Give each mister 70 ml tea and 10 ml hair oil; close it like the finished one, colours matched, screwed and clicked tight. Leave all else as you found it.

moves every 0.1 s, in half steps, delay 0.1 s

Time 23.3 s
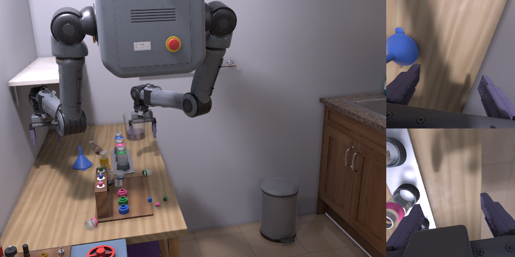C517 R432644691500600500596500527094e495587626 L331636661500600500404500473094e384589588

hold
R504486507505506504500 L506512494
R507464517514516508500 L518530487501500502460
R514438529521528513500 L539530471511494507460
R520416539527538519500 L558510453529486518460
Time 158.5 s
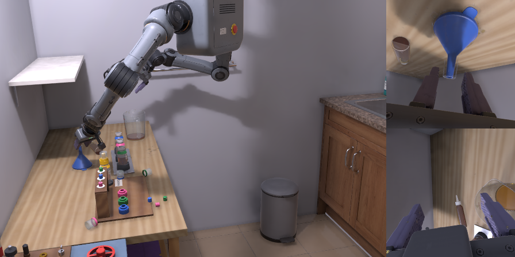C517 R405598771427568508566568532094e528583785 L364643670450569553427499431038e433551581

hold
L498500501
hold
hold
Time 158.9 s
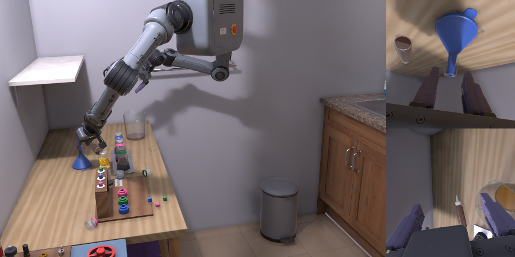C517 R405598771427568508566568532094e528583785 L364642670450569553427499431038e433551581

Le507506501
Le526522501
L501500502e543536503
Le551542508
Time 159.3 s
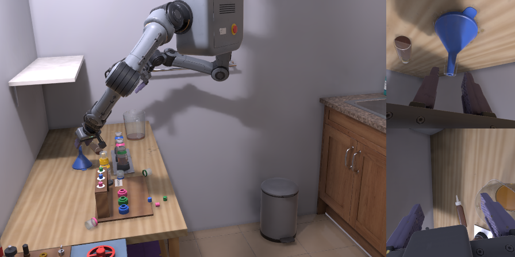C517 R405598771427568508566568532094e528583785 L364642670450568553427499431038e438556581

Le554544513
Le555546520
Le556548526
Le554548531
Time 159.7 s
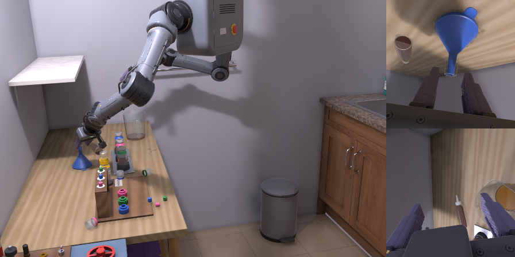C517 R405598771427568508566568532094e528583785 L364642670450569553427499431038e450566585

L500500500e551548538
Le550548543
Le546546550
L498500501e542544554
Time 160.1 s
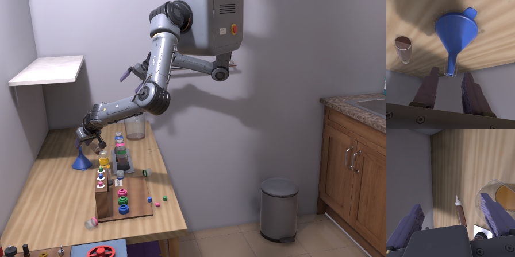C517 R405598771427568508566568532094e528583785 L364642670450569553427500431038e459573592

Le537538557
Le523524537
L500500500
hold
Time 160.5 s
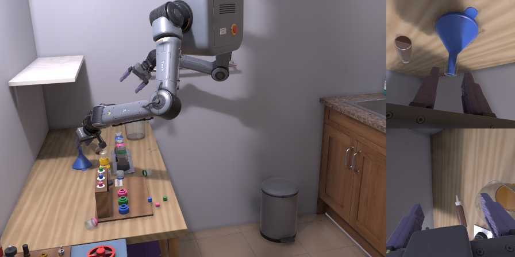C517 R405598771427568508566568532094e528583785 L364642671450568553427500431038e467581602

hold
L500500500
Le502502508
Le514514529
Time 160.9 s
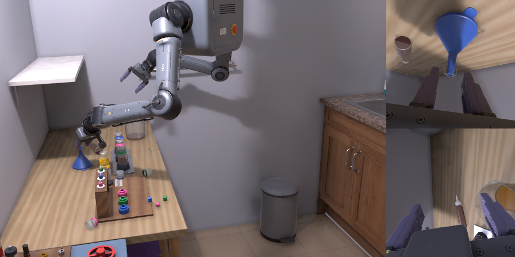C517 R405598771427568508566568532094e528583785 L364642670450569553427500431038e467581603

Le521526550
Le523528561
Le520526564
Le517524566
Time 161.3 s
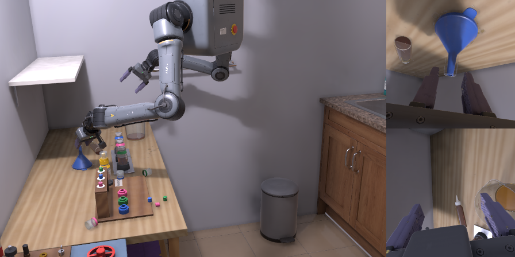C517 R405598771427568508566568532094e528583785 L364642670450568553427500431038e471586612

Le513520568
Le507514558
hold
hold
